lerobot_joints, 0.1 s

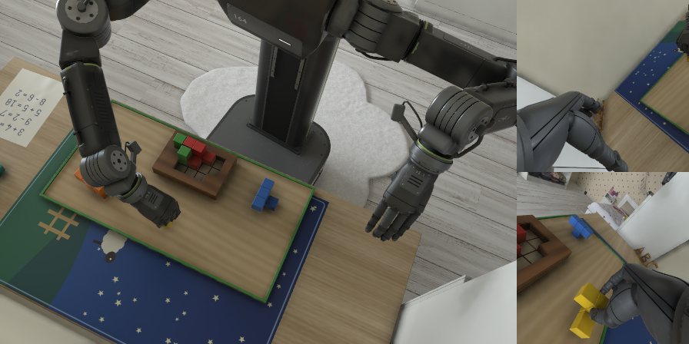R joints 87 16 -107 66 130 -51 -67, 566 24 78, 0 0 -100, -16 99 0, 11, tips 13 21 104, 13 54 105, 6 36 55, -8 34 50, -18 33 45. L joints -60 80 90 127 86 -82 27, 405 405 311, 0 0 -100, -100 0 0, 81, tips 13 10 103, 18 -89 104, 3 -90 105, -11 -90 102, -24 -88 86. Torso joints 652. Base. Camera 787 324 1006, -41 -18 -90, -52 85 7
{"right_j1.pos": 87.1, "right_j2.pos": 15.8, "right_j3.pos": -107.4, "right_j4.pos": 65.7, "right_j5.pos": 130.1, "right_j6.pos": -51.1, "right_j7.pos": -67.1, "right_grip.pos": 14, "right_thumb_x.pos": 12.9, "right_thumb_y.pos": 21.4, "right_thumb_z.pos": 104.4, "right_index_x.pos": 13.4, "right_index_y.pos": 54.4, "right_index_z.pos": 105.3, "right_middle_x.pos": 5.6, "right_middle_y.pos": 36.4, "right_middle_z.pos": 55.3, "right_ring_x.pos": -7.9, "right_ring_y.pos": 33.9, "right_ring_z.pos": 50.4, "right_little_x.pos": -17.6, "right_little_y.pos": 33.0, "right_little_z.pos": 45.2, "left_j1.pos": -60.5, "left_j2.pos": 79.7, "left_j3.pos": 89.5, "left_j4.pos": 126.9, "left_j5.pos": 85.8, "left_j6.pos": -82.2, "left_j7.pos": 26.8, "left_grip.pos": 100, "left_thumb_x.pos": 12.6, "left_thumb_y.pos": 10.4, "left_thumb_z.pos": 103.3, "left_index_x.pos": 17.7, "left_index_y.pos": -89.1, "left_index_z.pos": 104.2, "left_middle_x.pos": 3.4, "left_middle_y.pos": -89.6, "left_middle_z.pos": 105.2, "left_ring_x.pos": -10.5, "left_ring_y.pos": -90.1, "left_ring_z.pos": 102.1, "left_little_x.pos": -23.6, "left_little_y.pos": -87.9, "left_little_z.pos": 85.7, "t1.pos": 652.2, "forward.pos": 0.0, "left.pos": 0.0, "turn_left.pos": 0.0}

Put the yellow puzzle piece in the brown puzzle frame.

{"right_j1.pos": 90.4, "right_j2.pos": 16.6, "right_j3.pos": -106.7, "right_j4.pos": 69.2, "right_j5.pos": 132.3, "right_j6.pos": -56.9, "right_j7.pos": -71.9, "right_grip.pos": 0, "right_thumb_x.pos": 13.7, "right_thumb_y.pos": 31.8, "right_thumb_z.pos": 101.6, "right_index_x.pos": 14.6, "right_index_y.pos": 44.7, "right_index_z.pos": 102.5, "right_middle_x.pos": 5.6, "right_middle_y.pos": 36.3, "right_middle_z.pos": 53.3, "right_ring_x.pos": -7.9, "right_ring_y.pos": 34.0, "right_ring_z.pos": 48.8, "right_little_x.pos": -17.6, "right_little_y.pos": 33.9, "right_little_z.pos": 43.7, "left_j1.pos": -60.5, "left_j2.pos": 79.7, "left_j3.pos": 89.5, "left_j4.pos": 126.9, "left_j5.pos": 85.8, "left_j6.pos": -82.2, "left_j7.pos": 26.7, "left_grip.pos": 100, "left_thumb_x.pos": 12.6, "left_thumb_y.pos": 10.4, "left_thumb_z.pos": 103.3, "left_index_x.pos": 17.7, "left_index_y.pos": -89.1, "left_index_z.pos": 104.2, "left_middle_x.pos": 3.4, "left_middle_y.pos": -89.6, "left_middle_z.pos": 105.2, "left_ring_x.pos": -10.5, "left_ring_y.pos": -90.1, "left_ring_z.pos": 102.1, "left_little_x.pos": -23.6, "left_little_y.pos": -87.9, "left_little_z.pos": 85.7, "t1.pos": 652.1, "forward.pos": -0.2, "left.pos": 0.1, "turn_left.pos": 0.0}
